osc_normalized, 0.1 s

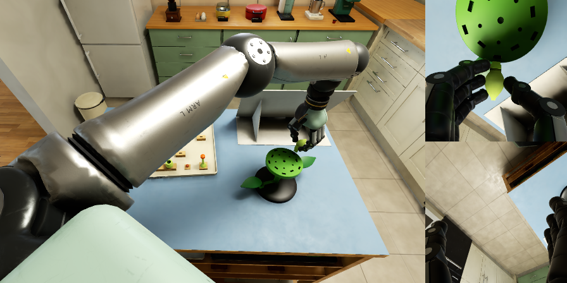R 463 -377 481, 0 0 -100, 0 100 0, 126, tips 0 -75 145, 23 74 147, 0 74 147, -23 74 147. L 677 57 195, -5 -5 -100, 28 96 -6, 22, tips 0 19 145, 23 -16 146, 0 -21 147, -23 -17 146. Base. Head 34 48. Camera 122 42 716, 56 37 -74, 55 -83 0

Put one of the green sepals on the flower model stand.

[0.000, -0.003, -0.001, 0.000, 0.000, 0.000, -1.00, 0.000, 0.000, 0.000, 0.000, 0.000, 0.000, 0.000, 0.000, 0.000, 0.000, 0.000, 0.000, -0.003, 0.001, -0.004, 0.000, 0.000, 0.000, 0.88, 0.000, 0.006, 0.000, 0.000, -0.010, 0.000, 0.000, 0.000, 0.000, 0.000, 0.000, 0.000, 0.000, 0.000, 0.000, 0.000, 0.000]
